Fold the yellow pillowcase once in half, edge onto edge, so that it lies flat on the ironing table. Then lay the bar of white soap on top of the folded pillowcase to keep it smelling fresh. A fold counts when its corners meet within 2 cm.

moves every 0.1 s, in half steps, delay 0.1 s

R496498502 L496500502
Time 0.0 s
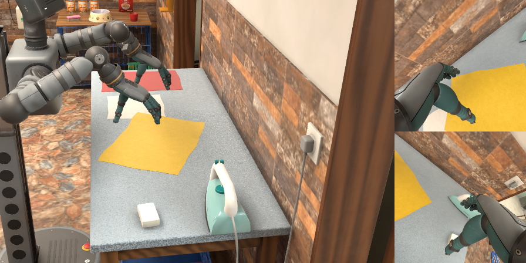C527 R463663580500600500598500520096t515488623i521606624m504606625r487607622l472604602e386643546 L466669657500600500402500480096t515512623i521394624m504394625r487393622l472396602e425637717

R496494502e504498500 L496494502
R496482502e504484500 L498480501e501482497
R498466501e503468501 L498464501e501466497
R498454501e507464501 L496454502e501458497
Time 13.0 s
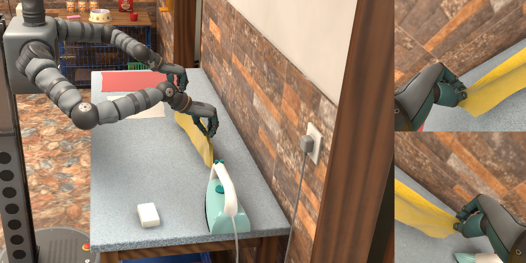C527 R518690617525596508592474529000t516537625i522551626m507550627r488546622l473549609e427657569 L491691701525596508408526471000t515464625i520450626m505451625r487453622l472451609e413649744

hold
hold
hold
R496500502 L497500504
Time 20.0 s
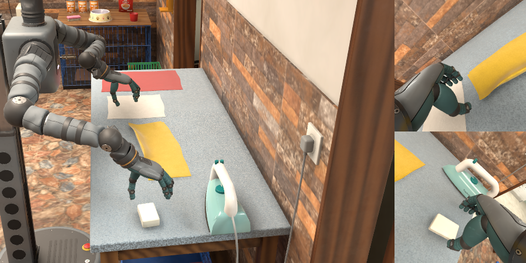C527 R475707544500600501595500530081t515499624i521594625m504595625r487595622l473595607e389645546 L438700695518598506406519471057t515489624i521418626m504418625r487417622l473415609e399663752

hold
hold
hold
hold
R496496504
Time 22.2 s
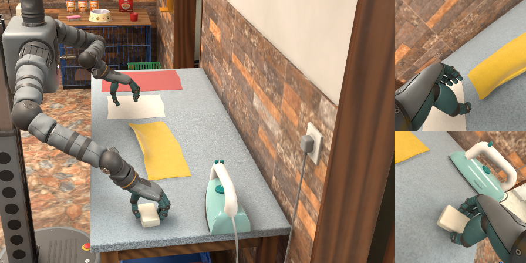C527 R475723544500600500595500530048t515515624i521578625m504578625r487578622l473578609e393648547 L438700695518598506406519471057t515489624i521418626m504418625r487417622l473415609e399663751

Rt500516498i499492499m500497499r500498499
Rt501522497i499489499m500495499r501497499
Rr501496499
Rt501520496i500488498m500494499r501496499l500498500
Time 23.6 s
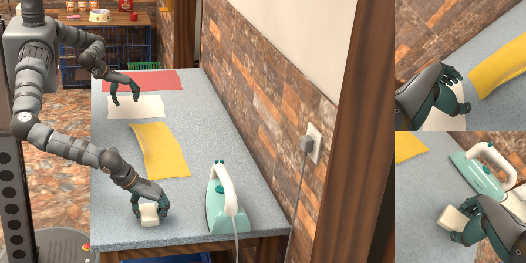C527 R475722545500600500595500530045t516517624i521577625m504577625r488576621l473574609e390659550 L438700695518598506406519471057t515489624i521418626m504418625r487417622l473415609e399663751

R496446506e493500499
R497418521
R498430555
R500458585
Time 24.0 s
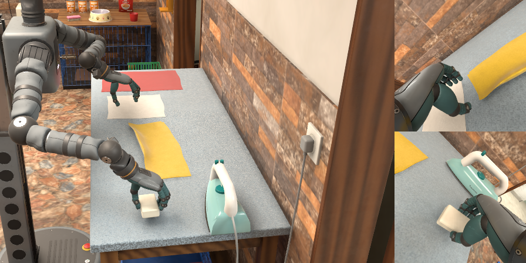C527 R475713546501600500595499530045t516517624i521577625m504577625r488576621l473574609e388660550 L438700694518598506406519471057t515489624i521418626m504418625r487417622l473415609e399663751

R501480600
R500494603t499520496r500497500
R500498603
R500496603
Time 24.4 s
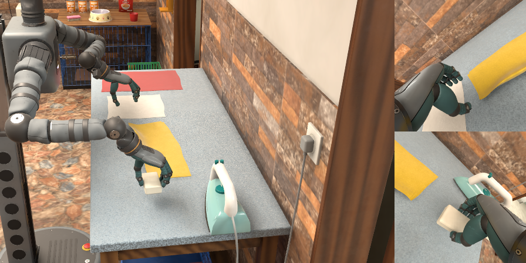C527 R475707567500600500595500530045t516517624i521577625m504577625r488576621l473574609e387659550 L438700695518598506406519471057t515489624i521418626m504418625r487417622l473415609e399663751

R500496603
R500496603
R499498601
R500498603
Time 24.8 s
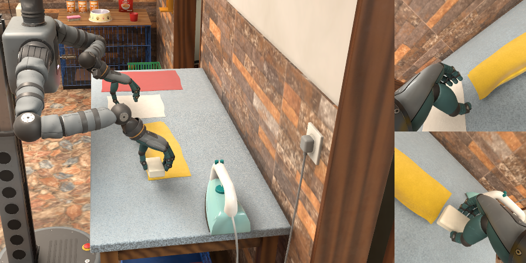C527 R476707590500600500595500530045t516517624i521577625m504577625r487576622l473574609e393659551 L438700695518598506406519471057t515489624i521418626m504418625r487417622l473415609e399663751

R500498603
R500496603
R500496603
R501496605
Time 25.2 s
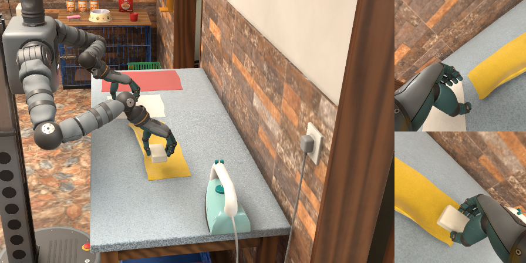C527 R476707612500600500595500530045t516517624i521577625m504577625r487576622l473574609e404671561 L438700695518598506406519471057t515489624i521418626m504418625r487417622l473415609e399663751

R502496602
R502498602
R499502601
R500512594
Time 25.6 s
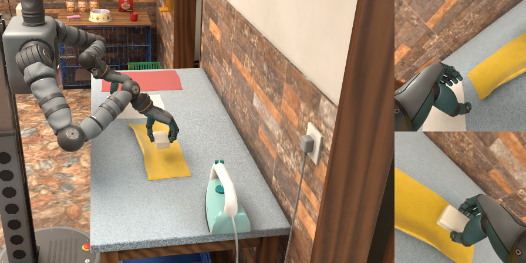C527 R477707635500600500595500530045t515517624i521577625m504577625r487576622l473574609e415680577 L438700695518598506406519471057t515489624i521418626m504418625r487417622l473415609e399663751

R500540572
R498556546
R496536520
hold
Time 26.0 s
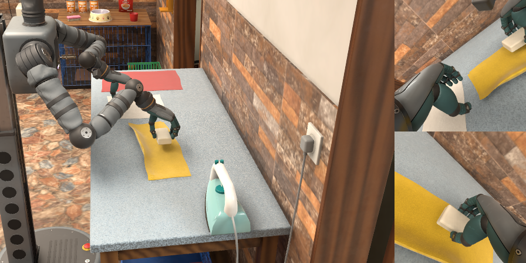C527 R477714652500600500595500530045t515517624i521577625m504577625r487576622l473574609e418686590 L438700695518598506406519471057t515489624i521418626m504418625r487417622l473415609e399663751

hold
hold
hold
hold
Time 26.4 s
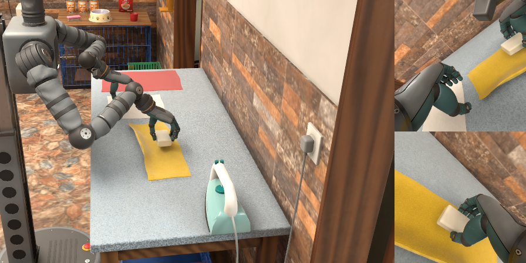C527 R477716652500600500595500530045t516517624i521577625m504577625r487576622l473574609e417686591 L438700695518598506406519471057t515489624i521418626m504418625r487417622l473415609e399663751

R501500497
hold
hold
R499500498
R499514498
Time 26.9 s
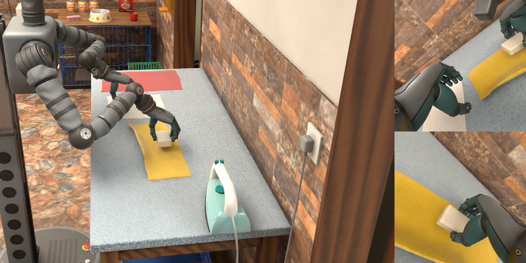C527 R477716652500600500595500530045t516517624i521577625m504577625r487576622l473574609e417686590 L438700695518598506406519471057t515489624i521418626m504418625r487417622l473415609e399663751

R497528499
R497528499
R497520499
hold
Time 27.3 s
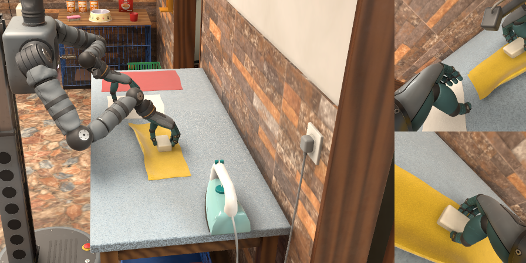C527 R477721652500600500595500530045t516517624i521577625m504577625r487576622l473574609e416687590 L438700695518598506406519471057t515489624i521418626m504418625r487417622l473415609e399663751

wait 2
Rt500513498i500492499m500496499r500498500
R498498501t500503500i500498500m500499500r500499500
Rt500499500i500501500m500501500r500501500l500501500
Rt500499500i500502500m500502500r500502500l500502500
Rt500499500i500502500m500503500r500503500l500503500
R499494498t500498500i500503500m500503500r500503500l500503500
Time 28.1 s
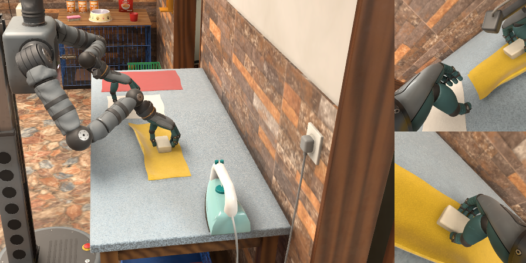C527 R477722652500600500595500530049t516515625i521579625m504578625r487577622l472575609e415687590 L438700695518598506406519471057t515489624i521418626m504418625r487417622l473415609e399663751

R499484498t500493500i500506500m500506500r500507500l500510500
R497472499t500489500i500511500m500511500r500512500l500515499
R496452500t500488500i500511500m500511500r500513500l500515498
R495436498t500492500m500508500
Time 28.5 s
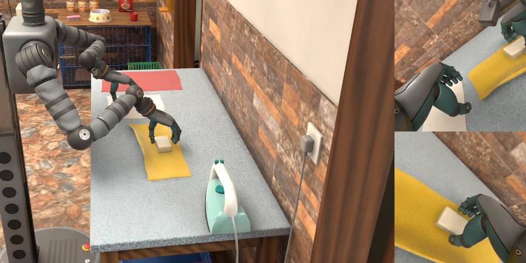C527 R477717652500600500595500530065t515507625i521587626m504587625r487587622l472588609e416687590 L438700695518598506406519471057t515489624i521418626m504418625r487417622l473415609e399663751

R489428496l500504499
R484428495
R479430493
R477436494
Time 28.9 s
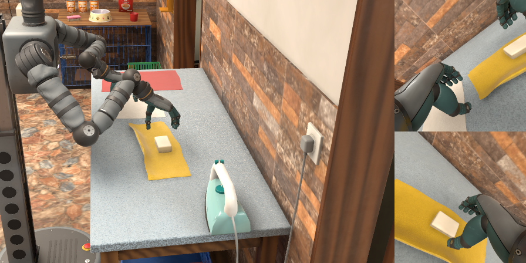C527 R475701651500600500595499530076t515501625i521592625m504592625r487593622l472594607e421683591 L438700695518598506406519471057t515489624i521418626m504418625r487417622l473415609e399663751

R485460496
hold
hold
hold
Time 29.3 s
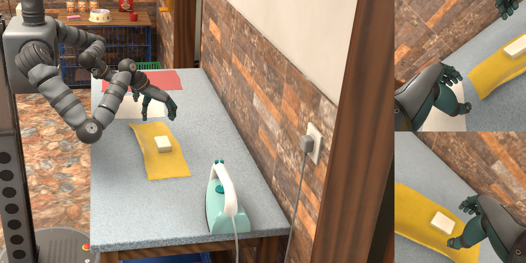C527 R472695650500600500595500530076t515501625i521592625m504592625r487593622l472594607e423681591 L438700695518598506406519471057t515489624i521418626m504418625r487417622l473415609e399663751

hold
hold
hold
hold
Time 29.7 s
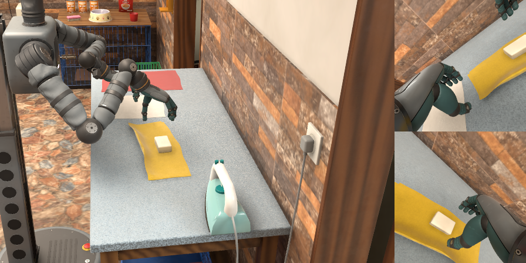C527 R472695650500600500595500530076t515501625i521592625m504592625r487593622l472594607e423681591 L438700695518598506406519471057t515489624i521418626m504418625r487417622l473415609e399663751

hold
hold
hold
hold
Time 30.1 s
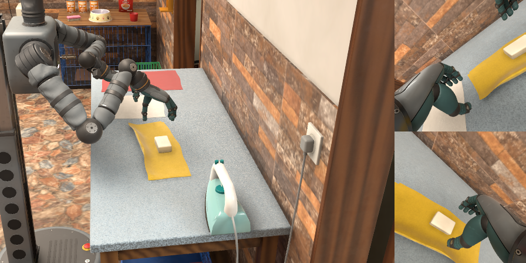C527 R472695650500600500595500530076t515501625i521592625m504592625r487593622l472594607e423681591 L438700695518598506406519471057t515489624i521418626m504418625r487417622l473415609e399663751

done
